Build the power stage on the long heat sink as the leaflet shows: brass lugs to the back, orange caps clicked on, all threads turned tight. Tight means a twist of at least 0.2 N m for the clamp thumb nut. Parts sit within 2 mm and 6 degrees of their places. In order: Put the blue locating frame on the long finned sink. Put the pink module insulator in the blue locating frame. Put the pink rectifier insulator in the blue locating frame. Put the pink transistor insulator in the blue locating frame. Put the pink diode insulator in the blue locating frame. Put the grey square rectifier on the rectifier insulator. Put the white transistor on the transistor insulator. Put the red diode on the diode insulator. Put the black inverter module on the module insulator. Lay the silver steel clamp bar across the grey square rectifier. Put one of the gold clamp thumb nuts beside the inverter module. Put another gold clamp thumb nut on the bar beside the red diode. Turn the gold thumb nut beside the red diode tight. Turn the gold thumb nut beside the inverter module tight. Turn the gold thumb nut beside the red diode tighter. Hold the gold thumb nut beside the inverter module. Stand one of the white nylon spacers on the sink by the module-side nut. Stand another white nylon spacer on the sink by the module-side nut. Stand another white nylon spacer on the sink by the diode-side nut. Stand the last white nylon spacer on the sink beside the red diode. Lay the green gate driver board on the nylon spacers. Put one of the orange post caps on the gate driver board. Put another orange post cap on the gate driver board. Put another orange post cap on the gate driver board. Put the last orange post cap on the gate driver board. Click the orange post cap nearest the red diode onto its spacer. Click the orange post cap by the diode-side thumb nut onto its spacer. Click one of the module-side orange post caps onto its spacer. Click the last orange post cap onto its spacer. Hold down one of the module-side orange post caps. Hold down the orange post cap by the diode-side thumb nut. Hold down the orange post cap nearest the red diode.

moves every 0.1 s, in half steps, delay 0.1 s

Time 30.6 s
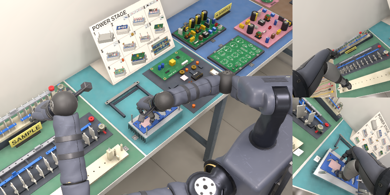C548 R502814502510599507432502573023t515521624i515573625m506543574r490541565l478540559e582781522 L427746439500600500578500437096t515512623i521394624m504394625r487393622l472396602e462745361

R510480516498482500500
R521480534499472502500
R532486554497466503500
R543494574496464501500e594488547
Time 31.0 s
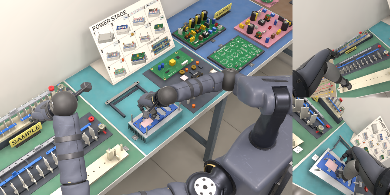C548 R505811507508599507421502562022t515521624i515573625m506543574r490541566l479539560e592779528 L427746439500600500578500437096t515512623i521394624m504394625r487393622l472396602e462745361

R550498587496464501500e603486543
R553500592496462501500
R553500592496462501500
R553500592496462501500
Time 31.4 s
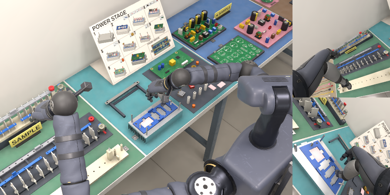C548 R513811523506600506409503541022t515521624i515573625m506543574r490541566l479539560e608777535 L427746439500600500578500437096t515512623i521394624m504394625r487393622l472396602e462745361

R551500593496462501500
R551502593496464501500
R553502592496464501500
R553500592496462501500
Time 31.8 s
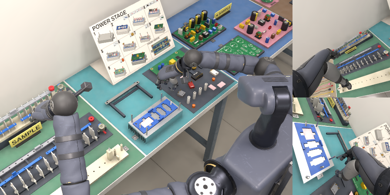C548 R524811543504600505401503515022t515521624i515573625m506543574r490541566l479539560e625775537 L427746439500600500578500437096t515512623i521394624m504394625r487393622l472396602e462745361

R551500593496462501500
R551504593496462501500
R551510591498462500500
R547522583498460500500
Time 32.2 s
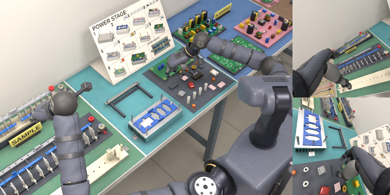C548 R537812565502600502401502485022t515521624i515573625m506543574r490541566l479539560e630773538 L427746439500600500578500437096t515512623i521394624m504394625r487393622l472396602e462745361

R540536573498460500500
R529546553498462500500
R518550531498462500500
R508542515498462500500
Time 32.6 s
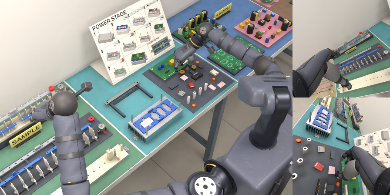C548 R544820578501600500409501458022t515521624i515573625m506543574r490541566l479539560e619774537 L427746439500600500578500437096t515512623i521394624m504394625r487393622l472396602e462745361

R504530507498466500500
R500514502500478500500
hold
R502500500
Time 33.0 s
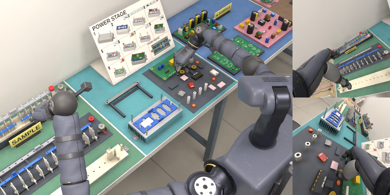C548 R545825579500600499419499441022t515521624i515573625m506543574r490541566l479539560e610773536 L427746439500600500578500437096t515512623i521394624m504394625r487393622l472396602e462745361

hold
R502502501
R500512502
R500522500
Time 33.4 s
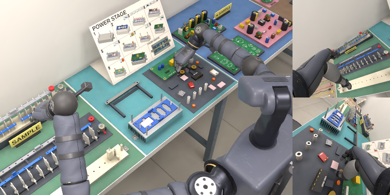C548 R545825579500600499420500440022t515521624i515573625m506543574r490541566l479539560e610773536 L427746439500600500578500437096t515512623i521394624m504394625r487393622l472396602e462745361

R500524500
R500520500
R500514500
R500510500
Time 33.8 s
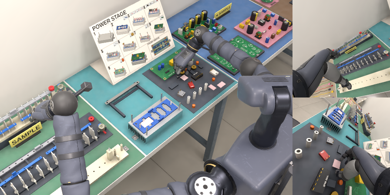C548 R545829580500600499420500440022t515521624i515573625m506543574r490541566l479539560e609775536 L427746439500600500578500437096t515512623i521394624m504394625r487393622l472396602e462745361

R500506500
R500504500500500498500i500501500
hold
hold
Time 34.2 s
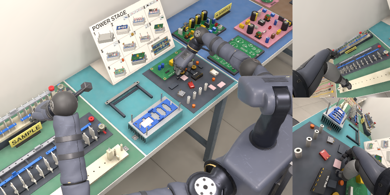C548 R545830579500600499420500440022t515521624i515572625m506543574r490541566l479539560e608775535 L427746439500600500578500437096t515512623i521394624m504394625r487393622l472396602e462745361

R502502500t501503500i500497500
R502500500
Rt500504500i500496500
Rt500503500i500496500
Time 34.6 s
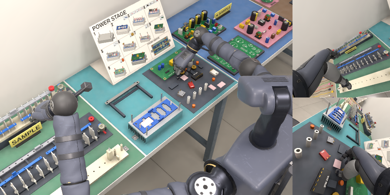C548 R545830579501600499420500440019t515523624i515571625m506543574r490541566l479539560e608775535 L427746439500600500578500437096t515512623i521394624m504394625r487393622l472396602e462745361

Rt500503500i500496500
R500498502t500499500i499500500
R500486502t500503499i500496499m500500499r500500499l500501499
R500470498m500500497r500500497l500500498
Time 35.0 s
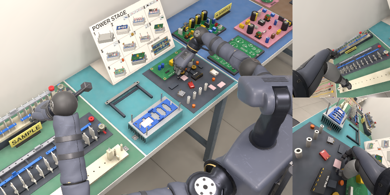C548 R545830580501600499420500440016t515525624i515569625m506543574r490541566l479539560e608774535 L427746439500600500578500437096t515512623i521394624m504394625r487393622l472396602e462745361

R499448496502500501500t500503500l500500497e531482509
R496430491505500505500m500500497r500500497l500500497
R490414478510500506500m500500497
R480410460512500507500t500503500r500501498l500501498
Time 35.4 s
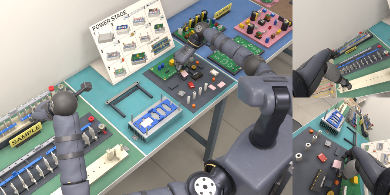C548 R544818578499600502420500440015t515526624i515567625m506543570r490541562l479539556e616771538 L427746439500600500578500437096t515512623i521394624m504394625r487393622l472396602e462745361

R469422438512500507500
R460442419512498507500
R455468406512498507500e529500501
R452486403513498509500
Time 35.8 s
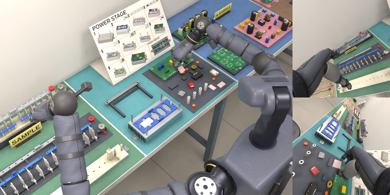C548 R539804567495599510420502440014t515526624i515567625m507543568r490541561l478540555e623770539 L427746439500600500578500437096t515512623i521394624m504394625r487393622l472396602e462745361

R449496399513498509500
R449500399513500509500
R449500399512500507500
R449502399512498507500t500504499i500497500
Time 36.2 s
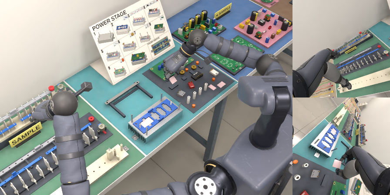C548 R526802544488597521420503440014t515526624i515567625m507543568r490541561l478540555e624773538 L427746439500600500578500437096t515512623i521394624m504394625r487393622l472396602e462745361

R449504399514498509500
R451510401514498509500
R454520410513498509500i501495499e461512493
R460534421510500508500
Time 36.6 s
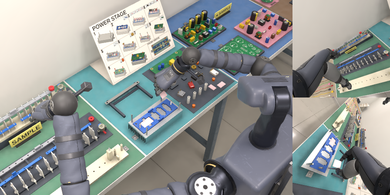C548 R517803525483594530420505440014t515527624i515568625m507543568r490541561l478540555e618775537 L427746439500600500578500437096t515512623i521394624m504394625r487393622l472396602e462745361

R472546443510500506500
R483552465
R494544485502500501500
R499532496
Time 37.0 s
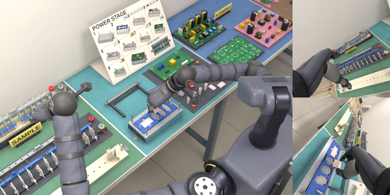C548 R510813513479591536420506440014t515526624i515567625m507543568r490541561l478540555e612780534 L427746439500600500578500437096t515512623i521394624m504394625r487393622l472396602e462745361

R500516498
hold
R500500500
hold
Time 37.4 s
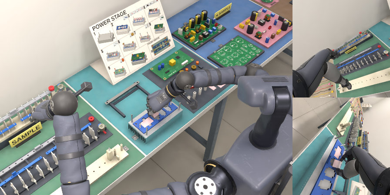C548 R510816512479591537420506440014t515526624i515567625m507543568r490541561l478540555e612781534 L427746439500600500578500437096t515512623i521394624m504394625r487393622l472396602e462745361

R502500501498498499500
R500502502488498493500
R499502502480498484500
R496502501475498481500
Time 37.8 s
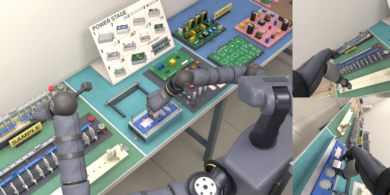C548 R510817512484594529421505438014t515526624i515567625m507543568r490541561l478540555e611781534 L427746439500600500578500437096t515512623i521394624m504394625r487393622l472396602e462745361

R497500503475498481500
R499502502483500488500
R500506500
R503506495
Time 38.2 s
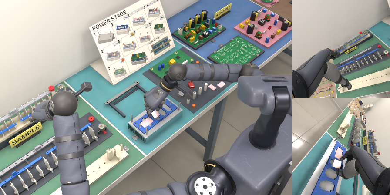C548 R510818512492598517422505438014t515526624i515567625m507543568r490541561l478540555e607780533 L427746439500600500578500437096t515512623i521394624m504394625r487393622l472396602e462745361

R502502491
R501500494
R501500498499500502500
R504502501494500508500
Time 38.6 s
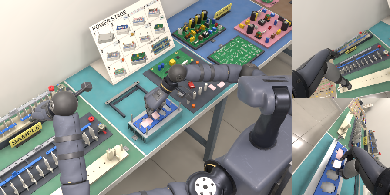C548 R510818511492598517422504438014t515526624i515567625m507543568r490541561l478540555e608781533 L427746439500600500578500437096t515512623i521394624m504394625r487393622l472396602e462745361

R505502505488500511500
R503500505490500509500
R500500502
R500500500500500502500
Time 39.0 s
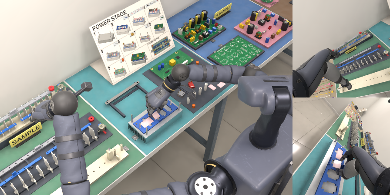C548 R510818511486598511422496438014t515526624i515567625m507543568r490541561l478540555e611783533 L427746439500600500578500437096t515512623i521394624m504394625r487393622l472396602e462745361

Rt501504499i500496499
hold
Rt501503500i500497500
Rt500501500i500499500
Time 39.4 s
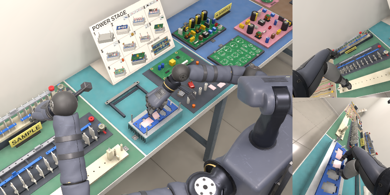C548 R510818511486598511422496438014t516526624i515567625m507543568r490541561l478540555e612783533 L427746439500600500578500437096t515512623i521394624m504394625r487393622l472396602e462745361

Rt499499500i500501500
Rt499498500i500502500
Rt500497500i501503500
Ri500502500
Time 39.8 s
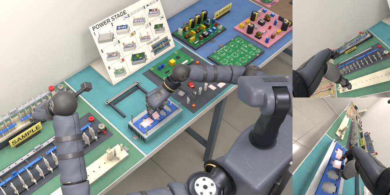C548 R510818511486598511422496438017t515524624i515569625m507543568r490541561l478540555e612783533 L427746439500600500578500437096t515512623i521394624m504394625r487393622l472396602e462745361

Rt500498500i500502500m500500502r500500502l500500502
Rm500500504r500499503
Rt500499500i500501500m500500505r500498503
R500496498t500499500m500500502r500499503l500500502
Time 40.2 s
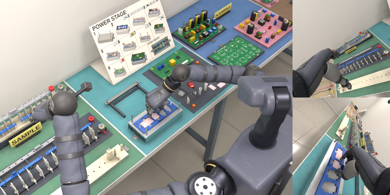C548 R510818511486598511422496438020t515523624i515571625m507543571r490541563l478540557e612783533 L427746439500600500578500437096t515512623i521394624m504394625r487393622l472396602e462745361

R500490498m500500502
R500482500
R502480500r500500501l500500501
R502486500l501499501
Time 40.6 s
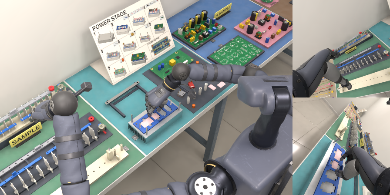C548 R510815511486598511422496438020t515522624i515572625m507543574r490540565l478540558e611782534 L427746439500600500578500437096t515512623i521394624m504394625r487393622l472396602e462745361

R500494500
hold
hold
R500490500
R500476500
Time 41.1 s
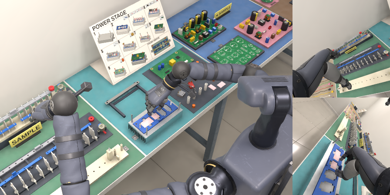C548 R510815511486598511422496438020t515522624i515572625m507543574r490540566l479539559e611782534 L427746439500600500578500437096t515512623i521394624m504394625r487393622l472396602e462745361

R500460500
R502454500
R500468500
hold
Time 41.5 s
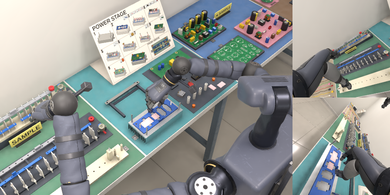C548 R510806511486598511422496438020t515522624i515572625m507543574r490540566l479539559e610778535 L427746439500600500578500437096t515512623i521394624m504394625r487393622l472396602e462745361

R500498500
hold
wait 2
Rt500499500i500502500
Rt500492502i500510502
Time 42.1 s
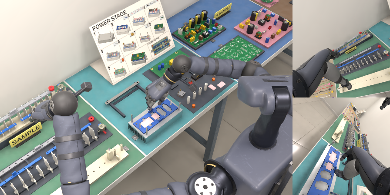C548 R510806511486598511422496438021t515522624i515572625m507543574r490540566l479539559e610778535 L427746439500600500578500437096t515512623i521394624m504394625r487393622l472396602e462745361

Rt500480502i500521501
Rt500472499i500526499
Rt500475497i500523497
Rt500484497
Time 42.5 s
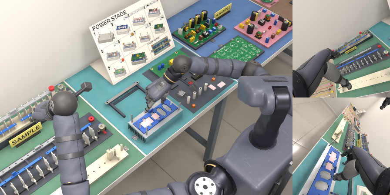C548 R510806511486598511422496438061t515495625i515600625m507543574r490540566l479539559e610778535 L427746439500600500578500437096t515512623i521394624m504394625r487393622l472396602e462745361

hold
hold
hold
R507490504t500508501i500492501
R515480511t500511501i500488501
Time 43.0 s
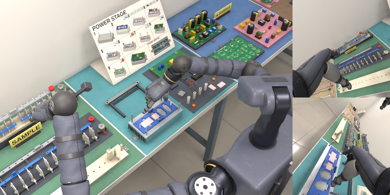C548 R511805511486598511422496438067t515490624i515601625m507543574r490540566l479539559e610778535 L427746439500600500578500437096t515512623i521394624m504394625r487393622l472396602e462745361

R532480523t500514500i500489500e531484511
R549488533t500511496
R569494547498498499500t500511490i500492489
R581498556497498495500t501512484i501488482
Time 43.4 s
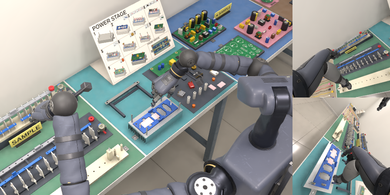C548 R518802517486598511422496437046t515505622i515590625m507543574r490540566l479539559e616776537 L427746439500600500578500437096t515512623i521394624m504394625r487393622l472396602e462745361

R586500559497498495500t501509487i501491485
R584500560497496495500t500507499i501494497m500500499r500500499
R584502560497496495500t500502497i500499498m500500501r499500500
R584500560497498495500t499505499i500495498m500500499r500500499
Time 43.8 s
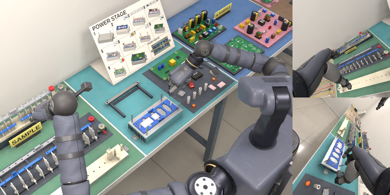C548 R539802531489599508424497436028t516517611i516577611m507543574r490540565l479539559e636774537 L427746439500600500578500437096t515512623i521394624m504394625r487393622l472396602e462745361

R584500560497498495500t500511496i501490495m500500497r500500497l500500498e566482492
R585500562497498495500t500499498i500502499m500501500r500500501l500500501e562478491
R585500562497498495500l500500501
R584500560497498495500r500500502
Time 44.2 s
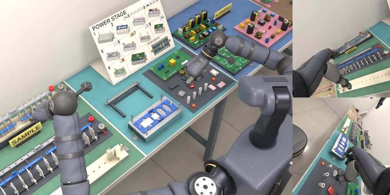C548 R557802544492600506424498435025t516519607i516575608m507544573r490540566l479539559e650771535 L427746439500600500578500437096t515512623i521394624m504394625r487393622l472396602e462745361

R584500560497498495500t500497500m500500501
R584502560497498495500
R584508560497498495500
R583518556497496495500
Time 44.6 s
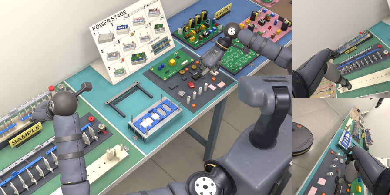C548 R575803556495600503425498434029t516517607i516577608m507544574r490540566l479539560e658768532 L427746439500600500578500437096t515512623i521394624m504394625r487393622l472396602e462745361

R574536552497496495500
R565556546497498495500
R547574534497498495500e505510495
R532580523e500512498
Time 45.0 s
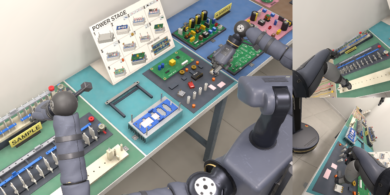C548 R588812565498600500426499432029t516517607i516577608m507544574r490540566l479539560e661769531 L427746439500600500578500437096t515512623i521394624m504394625r487393622l472396602e462745361

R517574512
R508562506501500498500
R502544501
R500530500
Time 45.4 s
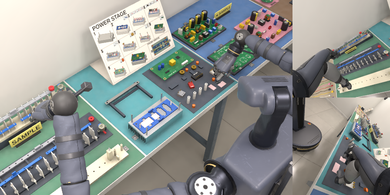C548 R592827568500600500427500432029t516517607i516578608m507544574r490540566l479539560e660773530 L427746439500600500578500437096t515512623i521394624m504394625r487393622l472396602e462745361

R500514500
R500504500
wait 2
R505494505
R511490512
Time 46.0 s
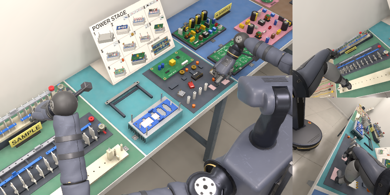C548 R592829568500600500427500432029t516517607i516577608m507544574r490540566l479539560e660774530 L427746439500600500578500437096t515512623i521394624m504394625r487393622l472396602e462745361

R517492521
R521498526
R518502522
R512506516
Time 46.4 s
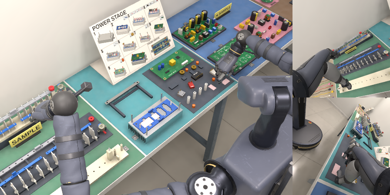C548 R596828572500600500427500432029t516517607i516578608m507544574r490540566l479539560e659773531 L427746439500600500578500437096t515512623i521394624m504394625r487393622l472396602e462745361

hold
hold
hold
R500514500
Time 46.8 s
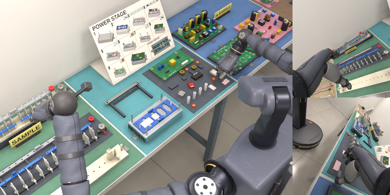C548 R597829574500600500427500432029t516517607i516578608m507544574r490540566l479539560e658774531 L427746439500600500578500437096t515512623i521394624m504394625r487393622l472396602e462745361

R500526500
R500530500500502498500
R500524500
R500518500
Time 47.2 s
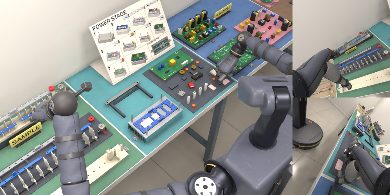C548 R597834574500600500426500432029t516517607i516578608m507544574r490540566l479539560e657775531 L427746439500600500578500437096t515512623i521394624m504394625r487393622l472396602e462745361

R500512500
R500508500
hold
hold
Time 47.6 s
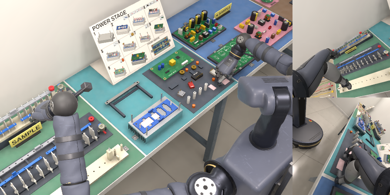C548 R597835574500600500426500432029t516517607i516577607m507544574r490540566l479539560e657776531 L427746439500600500578500437096t515512623i521394624m504394625r487393622l472396602e462745361

Rt500506499i500495500
hold
hold
Ri501496501
Ri500496501
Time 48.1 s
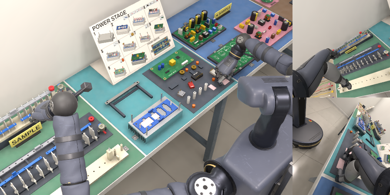C548 R596835574500600500426500432021t516522606i517573607m507544574r490540566l479539560e657776531 L427746439500600500578500437096t515512623i521394624m504394625r487393622l472396602e462745361

Rt500500501i500496501
Rt500497501i500500501
Rt501500500i500499500m500500499r500501499l500500499
Rt500501499i500498499m500500497r500500497l501500497
Rt501504499i501496499
R502498500500504500500m500500497r500500497
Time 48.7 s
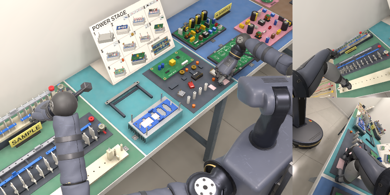C548 R596835574500600500426500432021t516522606i517571606m507544573r490540565l479539559e657776531 L427746439500600500578500437096t515512623i521394624m504394625r487393622l472396602e462745361

R502484500502510500500m500500497r500500497l500500497
R500464498502518500500m500500497r500500497
R497442497504526499500
R487428489504532499500t499503499m500500497r500501497l500501498
